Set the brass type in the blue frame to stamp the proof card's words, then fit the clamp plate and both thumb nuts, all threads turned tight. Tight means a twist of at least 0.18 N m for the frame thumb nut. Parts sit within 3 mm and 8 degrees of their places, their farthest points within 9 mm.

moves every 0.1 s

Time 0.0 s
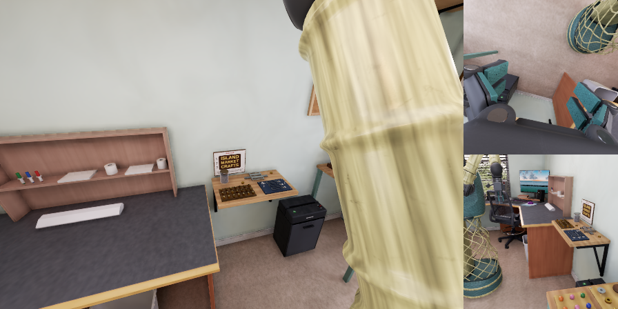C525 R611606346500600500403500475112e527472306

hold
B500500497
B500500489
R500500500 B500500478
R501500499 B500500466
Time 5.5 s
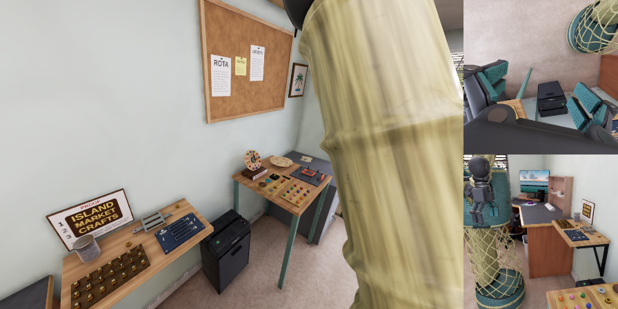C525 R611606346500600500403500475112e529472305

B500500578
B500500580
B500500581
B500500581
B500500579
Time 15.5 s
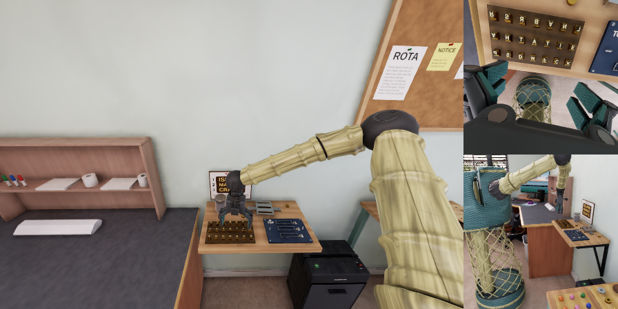C525 R503647379500600500599500486112e604530349

hold
R501503502500506501460
R502506505500512503460
R504510508500519505460e510510499
R505512510499525507460e514512498
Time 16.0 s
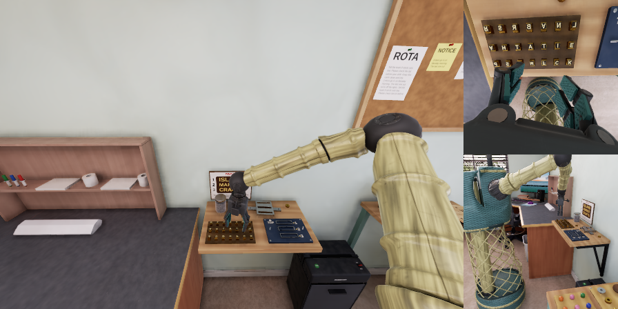C525 R505650382494600500593505464063e606532349

R505514512497532508460e516513498
R505514514496537509471e517514497
R506515515495538510500e518515496
R506514515493538510500e518515496
R507515516491537510500
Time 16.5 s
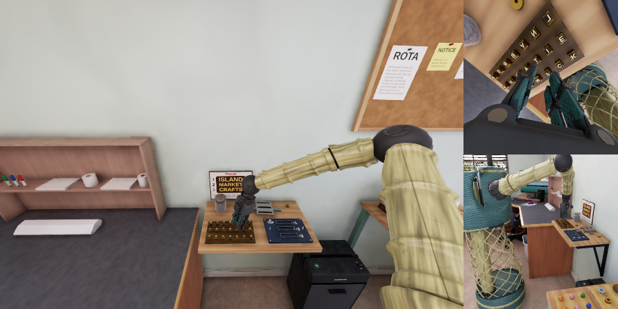C525 R507657390476597499547511412027e615540348

R508517516491536510500
R507516514491531509500
R505514510492524507500e511515499
R504513506495516504500e507512500
R502510503497508502500
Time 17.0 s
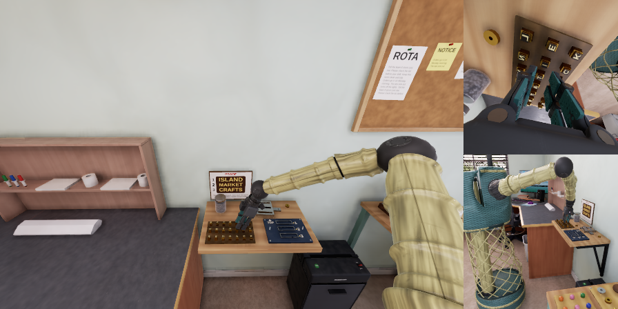C525 R511666396463593500502501400027e621547347

R500505500499503501500
hold
hold
hold
R499505500
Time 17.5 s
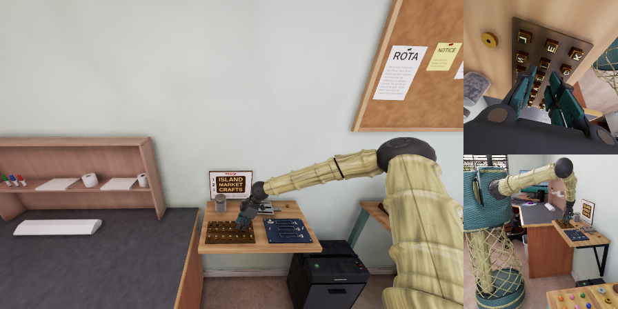C525 R511667396463593500500500400027e621548347

R499510501
R499511501
R499510500
R499507500
R500505500
